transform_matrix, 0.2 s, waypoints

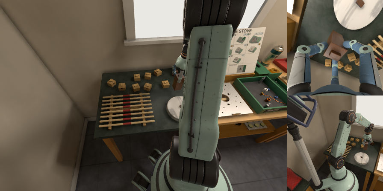R 199 -439 155, 1 -1 -100, 65 76 0, 47, tips 0 -30 145, 29 16 146, -29 16 146. Base. Head -52 51. Camera 22 150 682, 39 -49 -78, -79 -62 0
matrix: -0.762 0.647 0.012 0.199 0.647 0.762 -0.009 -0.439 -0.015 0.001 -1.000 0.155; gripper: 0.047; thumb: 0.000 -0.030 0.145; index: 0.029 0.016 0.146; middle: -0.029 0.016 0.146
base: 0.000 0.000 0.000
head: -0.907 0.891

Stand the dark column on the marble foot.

matrix: -0.816 0.578 0.006 0.171 0.578 0.816 -0.001 -0.393 -0.005 0.003 -1.000 0.156; gripper: 0.033; thumb: 0.000 -0.026 0.145; index: 0.018 0.012 0.143; middle: -0.018 0.012 0.143
